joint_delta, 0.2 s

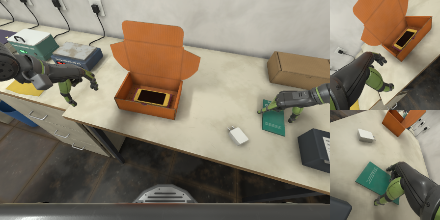R joints 90 80 -110 80 133 -61 -85, 416 -446 12, 0 -1 -100, 37 93 -1, 71, tips 15 -11 123, 15 105 124, 6 44 74, -10 41 66, -22 39 60. L joints 87 80 -83 124 83 -58 16, 421 273 139, 0 0 -100, -86 51 0, 70, tips 15 -4 124, 24 -89 125, 6 -89 125, -10 -40 66, -21 -39 59. Torso joints 407. Base. Head 0 55. Camera 93 0 515, 57 0 -82, 0 -100 0

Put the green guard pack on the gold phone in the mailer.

R500500500500499500501485t500510501i500488501m500500500r500500500l500500500 L500500500500500500500499t500500500i500500500r500500500l500500499 B500500500 E499499
